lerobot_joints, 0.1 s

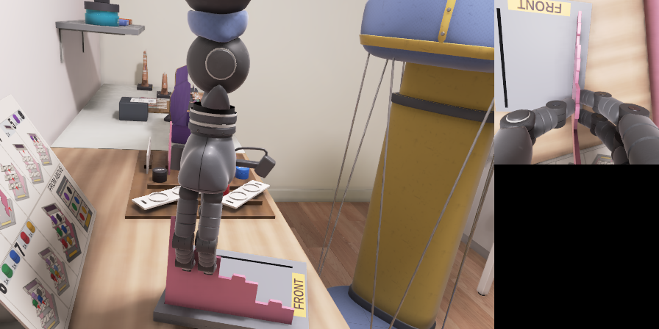R joints 79 7 -101 61 -70 -6 105, 904 64 887, 6 4 -100, 77 63 7, 0, tips 0 -12 176, 15 10 177, -15 9 177. Torso joints 882. Base. Camera 1211 423 1198, -69 -64 -34, -71 70 10
{"j1.pos": 78.6, "j2.pos": 7.1, "j3.pos": -100.9, "j4.pos": 60.7, "j5.pos": -69.8, "j6.pos": -5.8, "j7.pos": 104.8, "grip.pos": 0, "thumb_x.pos": 0.0, "thumb_y.pos": -11.6, "thumb_z.pos": 175.6, "index_x.pos": 15.2, "index_y.pos": 9.7, "index_z.pos": 177.3, "middle_x.pos": -15.2, "middle_y.pos": 9.4, "middle_z.pos": 177.4, "t1.pos": 882.0, "forward.pos": 0.0, "left.pos": 0.0, "turn_left.pos": 0.0}

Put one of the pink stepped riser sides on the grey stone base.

{"j1.pos": 78.1, "j2.pos": 7.6, "j3.pos": -100.4, "j4.pos": 59.8, "j5.pos": -69.0, "j6.pos": -4.3, "j7.pos": 103.4, "grip.pos": 0, "thumb_x.pos": 0.0, "thumb_y.pos": 11.7, "thumb_z.pos": 163.2, "index_x.pos": 15.2, "index_y.pos": -7.9, "index_z.pos": 168.8, "middle_x.pos": -15.2, "middle_y.pos": -8.5, "middle_z.pos": 169.3, "t1.pos": 882.0, "forward.pos": 0.0, "left.pos": 0.0, "turn_left.pos": 0.0}
